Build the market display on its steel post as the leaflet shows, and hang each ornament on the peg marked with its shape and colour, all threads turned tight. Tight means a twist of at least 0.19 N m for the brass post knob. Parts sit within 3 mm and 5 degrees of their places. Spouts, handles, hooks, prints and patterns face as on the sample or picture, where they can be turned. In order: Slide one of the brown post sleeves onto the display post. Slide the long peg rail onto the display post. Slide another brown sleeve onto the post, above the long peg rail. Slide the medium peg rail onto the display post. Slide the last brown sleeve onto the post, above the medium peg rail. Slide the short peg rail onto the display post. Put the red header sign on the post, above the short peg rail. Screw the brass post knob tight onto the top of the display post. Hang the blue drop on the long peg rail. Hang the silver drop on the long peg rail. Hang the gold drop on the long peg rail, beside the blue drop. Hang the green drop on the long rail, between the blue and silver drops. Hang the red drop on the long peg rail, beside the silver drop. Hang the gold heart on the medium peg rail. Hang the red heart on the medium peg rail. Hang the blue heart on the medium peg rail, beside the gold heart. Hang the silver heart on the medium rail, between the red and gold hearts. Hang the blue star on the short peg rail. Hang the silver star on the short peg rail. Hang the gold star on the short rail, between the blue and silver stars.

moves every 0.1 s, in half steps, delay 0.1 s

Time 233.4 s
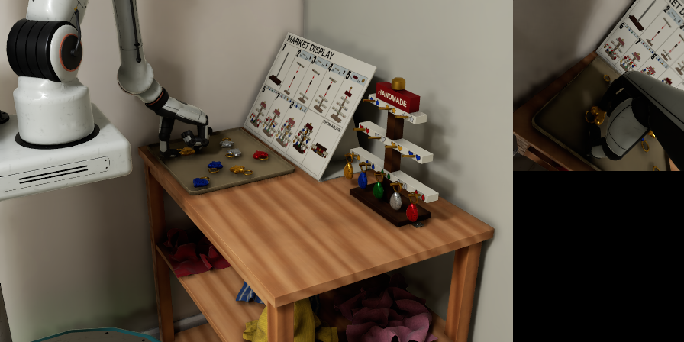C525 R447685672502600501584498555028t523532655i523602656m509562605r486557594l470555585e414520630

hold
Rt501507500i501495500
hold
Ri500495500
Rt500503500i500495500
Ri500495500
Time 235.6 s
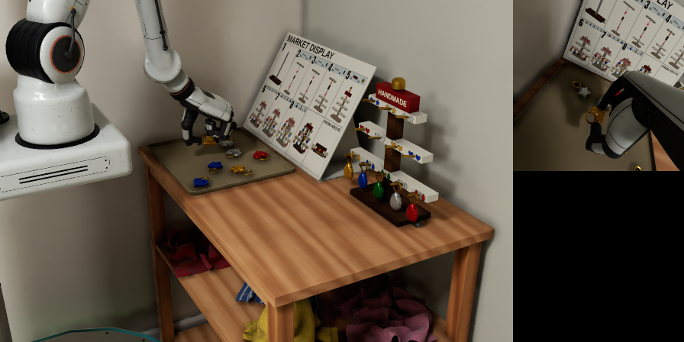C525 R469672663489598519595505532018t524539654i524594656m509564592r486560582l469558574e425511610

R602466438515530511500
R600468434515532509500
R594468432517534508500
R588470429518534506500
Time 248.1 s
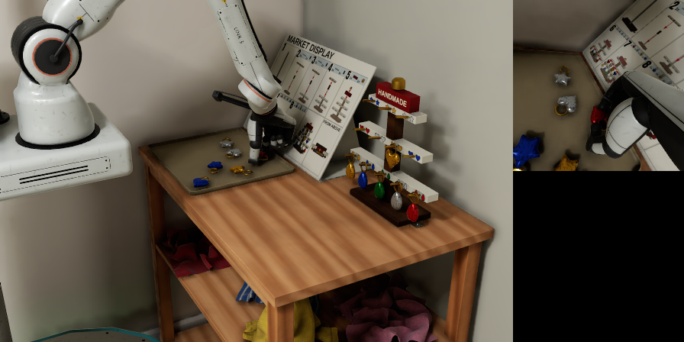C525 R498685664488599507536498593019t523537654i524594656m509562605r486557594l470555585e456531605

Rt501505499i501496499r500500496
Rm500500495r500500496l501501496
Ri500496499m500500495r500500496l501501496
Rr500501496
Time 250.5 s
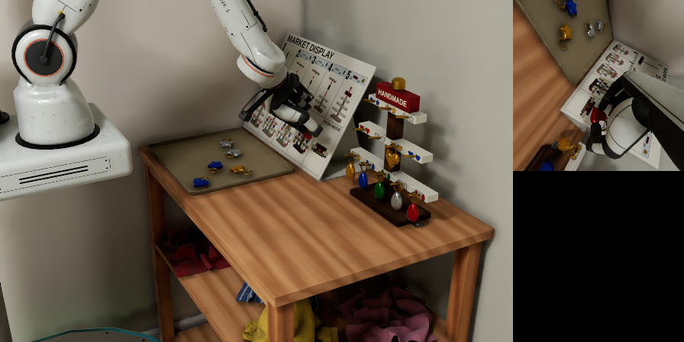C525 R533652626575565510465527590018t524538655i524592656m509564592r485560582l469559574e443512582

R539486441485474463500
R541486441483474460500
R539490445483472462500
R537494449483472462500
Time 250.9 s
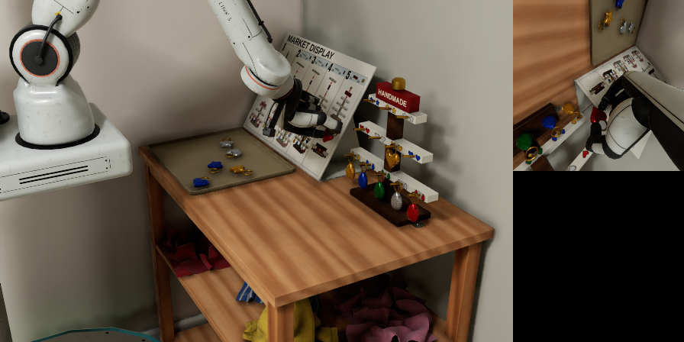C525 R543648614587543522457548577018t524538655i524592656m509564592r485560582l469559574e447514575

R534496459485476465500
R528498472486480471500
R521500486490484477500
R514502495493488483500
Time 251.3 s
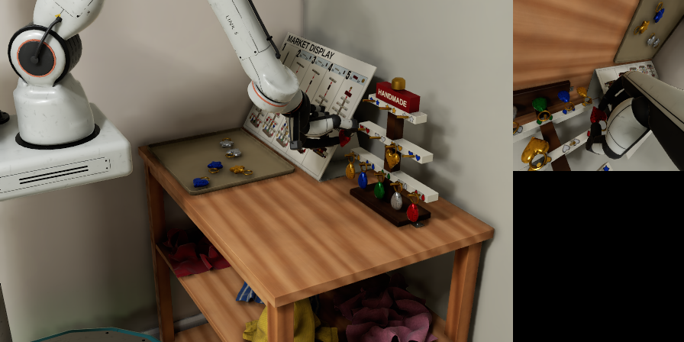C525 R550647608590525534458564564018t524538655i524592656m509564592r485560582l469559574e451518571

R506502499495494490500
hold
hold
hold
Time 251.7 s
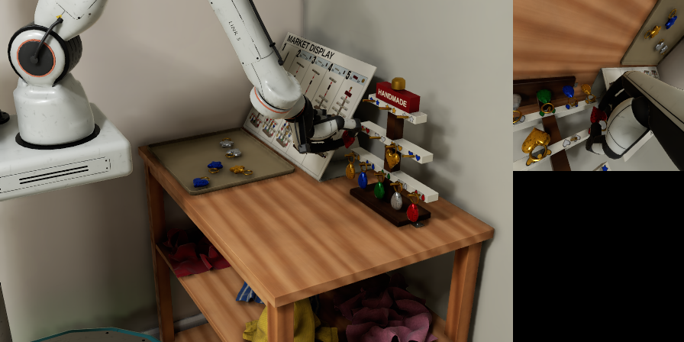C525 R551648608590522536459568561018t524538655i524592656m509564592r485560582l469559574e452519570

hold
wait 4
R504498504506498501500
R509498509510496499500
R517502512
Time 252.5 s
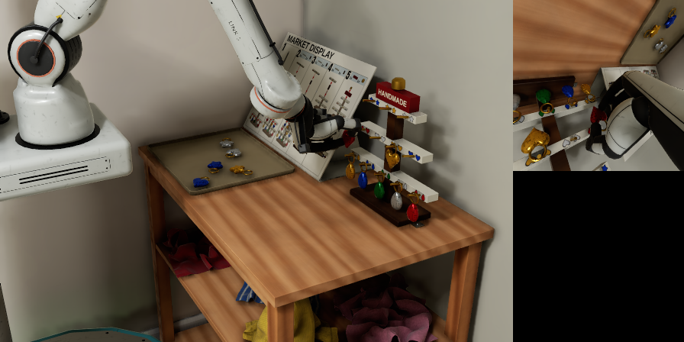C525 R552647609590521538458566563018t524538655i524592656m509564592r485560582l469559574e454520570

R521506512
R519512510
R511516507
R504510502
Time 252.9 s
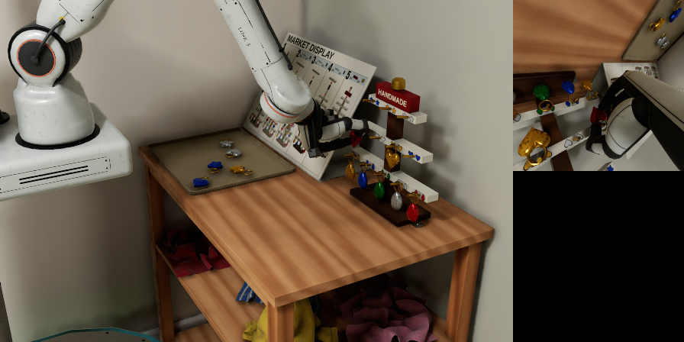C525 R556649612590520539458565563018t524538655i524592656m509564592r485560582l469559574e457523571

hold
hold
hold
Rt500503499i500498499
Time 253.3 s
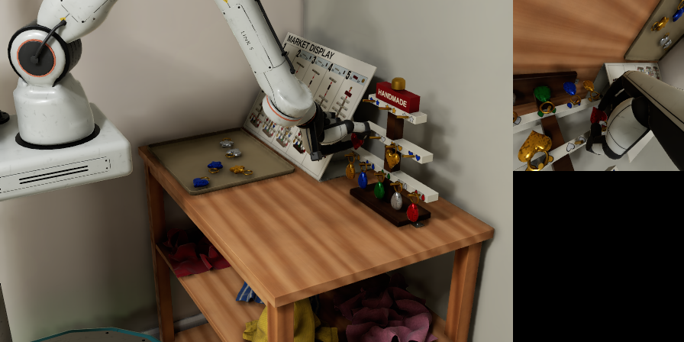C525 R556651612590520539458565564018t524538655i524592656m509564592r485560582l469559574e458524571

Rt500501500i500499500
R498500500502500500500t500499500i500501500
Rt500499500i500502500
Rt500498500i500502500
Rt500498500i500503500
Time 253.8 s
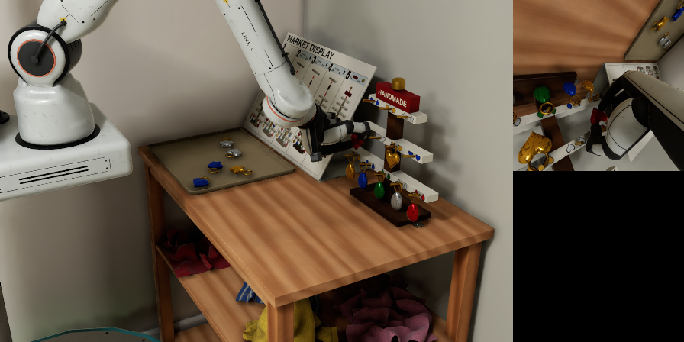C525 R556651612590520539458564564020t523536655i524593656m509564592r485560582l469559574e458525571

Rt500495500i499507500m500499503r500499503l500499502
Ri499507500m500499508r500500505
Rm500498510r500499506l501496505
Rm500500508r500500505l501498505
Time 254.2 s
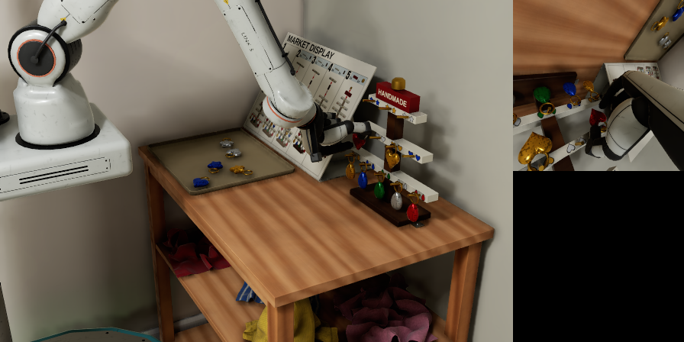C525 R556651612590520539458564564027t523532655i524599656m509563595r486559585l469558576e458525571

Rm500500506l501499503
Rr500500503l501500502
Rr500500503l501500503
Rm500500501
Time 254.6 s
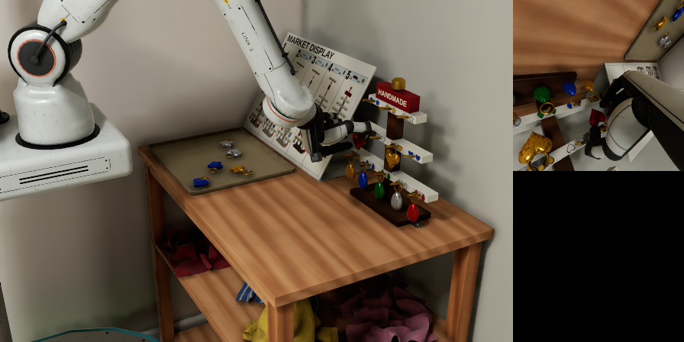C525 R557651612590520539458564564029t523531655i523601656m509562604r486559590l470556580e458525571

R496498498r500499502l500500503
R487496493
R477496490498500500500r500499501
R471496489496500506500r500499501
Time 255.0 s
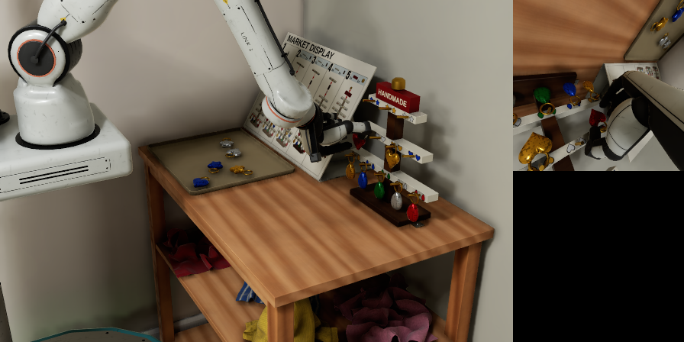C525 R555651611590520539458564564029t523531655i523601656m509562605r486558593l469555584e457523570

R468496493491500511500
R456496500486498521500
R437502509479496528500
R421506513475498534500
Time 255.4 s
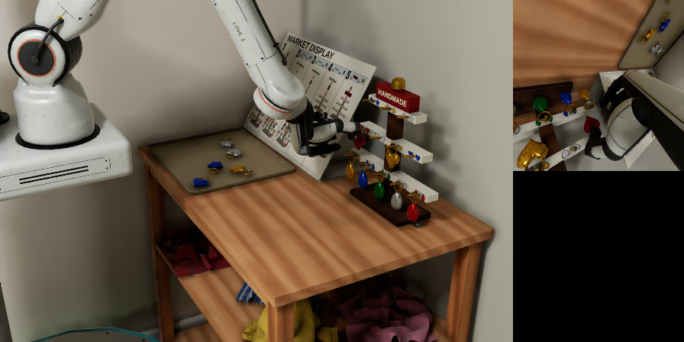C525 R548651610587530538452564559029t523531655i523601656m509562605r486557594l469555584e452519571

R410510518473498536500
R404514522473498538500
R402516524473498538500
R401518526473498536500
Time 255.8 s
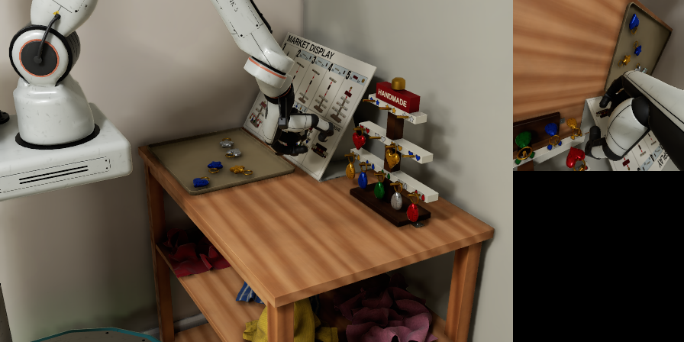C525 R528655613575558532435560546029t523531655i523601656m509562605r486557594l469555584e442511577

R403518526475498536500
R401520526475498538500
R400522523473498538500
R402522522473498536500
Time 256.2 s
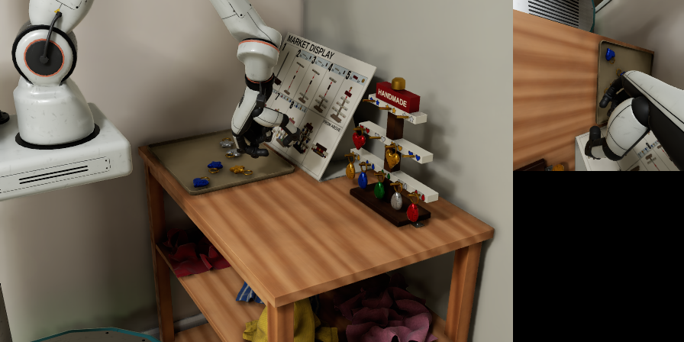C525 R503661619554583517418547533029t523531655i523601656m509562605r486557594l470555584e437509586

R404524522473498538500
R404526522472498540500
R406528522472498540500
R410528518472498540500
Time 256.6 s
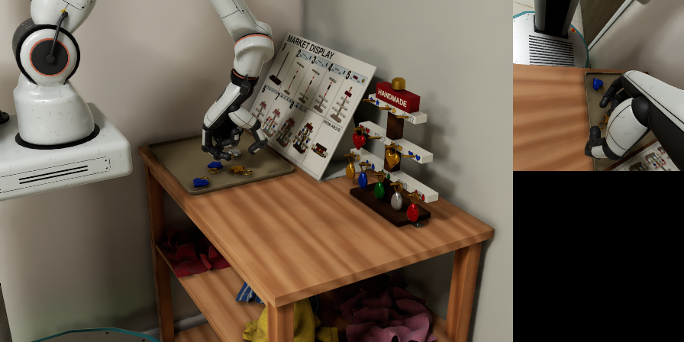C525 R481667622529596500407529523029t523531655i523601656m509562605r486557594l470555584e440513596

R414530515472498540500
R433530510475498536500
R453528508477498532500
R472522504484500525500
